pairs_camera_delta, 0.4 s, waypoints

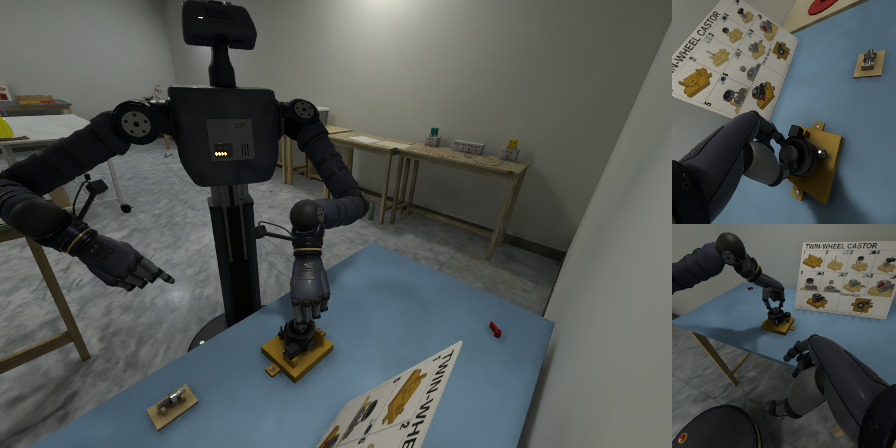R -389 106 658, 32 50 81, 82 29 -50, 45, tips 15 5 124, 15 88 125, 6 43 74, -10 40 66, -21 39 59. L -73 205 632, -4 89 45, -11 -45 89, 10, tips 16 -29 124, 16 -64 125, 7 -44 68, -10 -40 60, -21 -39 54. Base. Camera 549, 5 -90 -44

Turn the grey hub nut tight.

R: position x=+0 y=+0 z=+0 thumb thumb_x=+0 thumb_y=+0 thumb_z=+0 index index_x=+0 index_y=+0 index_z=+0 middle middle_x=+0 middle_y=+1 middle_z=-1 ring ring_x=+0 ring_y=+0 ring_z=+0 little little_x=+1 little_y=+0 little_z=+0 | L: position x=-2 y=+1 z=-2 rotation rx=-2.6 ry=+42.0 rz=+20.9 grip=-10 thumb thumb_x=+0 thumb_y=-12 thumb_z=-3 index index_x=+2 index_y=+12 index_z=-4 middle middle_x=+0 middle_y=+0 middle_z=-4 ring ring_x=+0 ring_y=-1 ring_z=-3 little little_x=+0 little_y=-1 little_z=-2 | base forward=+0 left=+0 turn_left=+0.0
